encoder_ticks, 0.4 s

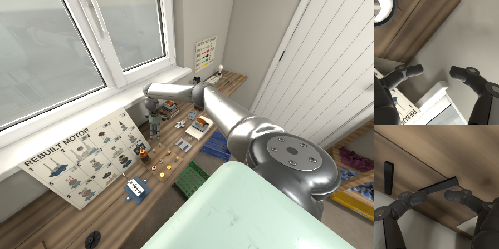R joints 79 31 -92 58 -71 -13 -21, 693 -302 48, 19 -9 -98, -71 68 -20, 24, tips 0 -23 129, 23 102 129, 0 19 130, -23 99 132. L joints 129 80 -123 136 -81 -30 13, 495 424 259, 59 26 -77, 43 70 57, 39, tips 0 29 129, 23 -102 130, 0 -27 131, -23 -103 129. Torso joints 734. Base. Head -42 46. Camera 114 -54 682, 51 -47 -72, -67 -74 0
2952,2401,1000,2703,1243,1897,1806,24,0,-23,129,23,102,129,0,19,130,-23,99,132,3520,2960,653,3592,1129,1705,2200,39,0,29,129,23,-102,130,0,-27,131,-23,-103,129,734,0,0,2048,1568,2570

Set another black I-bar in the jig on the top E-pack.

2927,2342,1069,2565,1190,1914,2039,26,0,-23,129,23,102,130,0,21,131,-23,101,130,3520,2960,653,3592,1129,1704,2200,39,0,29,129,23,-102,130,0,-28,131,-23,-103,129,734,0,0,2048,1568,2570
